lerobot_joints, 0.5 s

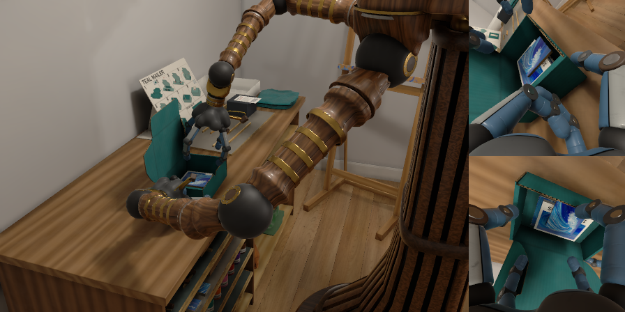R joints 25 97 -116 111 71 -62 23, 651 -28 135, 25 1 -97, 34 93 10, 130, tips 0 -74 179, 75 0 179, 0 75 179, -70 -1 179. L joints 61 58 -107 82 132 -56 -6, 644 128 45, -1 -91 -40, -100 1 1, 154, tips 0 66 181, -28 0 107, -1 -108 176, 16 0 138. Torso joints 344. Base. Camera 46 1281 803, 32 -84 -43, -94 -35 0
{"right_j1.pos": 25.0, "right_j2.pos": 97.1, "right_j3.pos": -115.9, "right_j4.pos": 110.6, "right_j5.pos": 71.2, "right_j6.pos": -62.0, "right_j7.pos": 22.9, "right_grip.pos": 67, "right_thumb_x.pos": 0.0, "right_thumb_y.pos": -74.4, "right_thumb_z.pos": 178.6, "right_index_x.pos": 74.6, "right_index_y.pos": -0.1, "right_index_z.pos": 178.6, "right_middle_x.pos": -0.2, "right_middle_y.pos": 75.3, "right_middle_z.pos": 179.0, "right_ring_x.pos": -69.7, "right_ring_y.pos": -1.0, "right_ring_z.pos": 178.7, "left_j1.pos": 61.4, "left_j2.pos": 57.8, "left_j3.pos": -106.6, "left_j4.pos": 81.8, "left_j5.pos": 131.8, "left_j6.pos": -56.1, "left_j7.pos": -6.4, "left_grip.pos": 79, "left_thumb_x.pos": 0.0, "left_thumb_y.pos": 66.1, "left_thumb_z.pos": 180.7, "left_index_x.pos": -27.6, "left_index_y.pos": -0.1, "left_index_z.pos": 107.1, "left_middle_x.pos": -1.2, "left_middle_y.pos": -107.8, "left_middle_z.pos": 175.8, "left_ring_x.pos": 15.6, "left_ring_y.pos": 0.0, "left_ring_z.pos": 138.2, "t1.pos": 344.0, "forward.pos": 0.0, "left.pos": 0.0, "turn_left.pos": 0.0}

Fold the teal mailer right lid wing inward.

{"right_j1.pos": 23.8, "right_j2.pos": 97.2, "right_j3.pos": -117.2, "right_j4.pos": 105.3, "right_j5.pos": 75.0, "right_j6.pos": -59.8, "right_j7.pos": 4.7, "right_grip.pos": 67, "right_thumb_x.pos": 0.0, "right_thumb_y.pos": -74.5, "right_thumb_z.pos": 178.6, "right_index_x.pos": 74.9, "right_index_y.pos": -0.1, "right_index_z.pos": 178.6, "right_middle_x.pos": -0.8, "right_middle_y.pos": 75.6, "right_middle_z.pos": 179.0, "right_ring_x.pos": -75.9, "right_ring_y.pos": 3.0, "right_ring_z.pos": 178.7, "left_j1.pos": 61.2, "left_j2.pos": 57.7, "left_j3.pos": -106.5, "left_j4.pos": 81.5, "left_j5.pos": 131.8, "left_j6.pos": -56.3, "left_j7.pos": -6.8, "left_grip.pos": 71, "left_thumb_x.pos": 0.0, "left_thumb_y.pos": 54.8, "left_thumb_z.pos": 178.9, "left_index_x.pos": -25.7, "left_index_y.pos": 0.0, "left_index_z.pos": 114.2, "left_middle_x.pos": 0.4, "left_middle_y.pos": -89.3, "left_middle_z.pos": 180.7, "left_ring_x.pos": 22.6, "left_ring_y.pos": 0.3, "left_ring_z.pos": 124.9, "t1.pos": 345.4, "forward.pos": -0.1, "left.pos": 0.0, "turn_left.pos": 0.0}
